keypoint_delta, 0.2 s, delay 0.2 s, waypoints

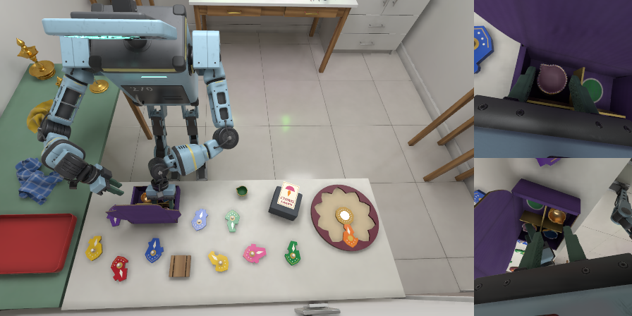R -447 938 364, 43 90 -4, -46 26 85, 34. L -283 1044 306, 1 80 -59, -100 -1 -3, 55. Base. Camera 1096, 3 88 48, 100 -3 0

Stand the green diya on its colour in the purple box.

R500500501 L554449529499501501500501501 B500500500
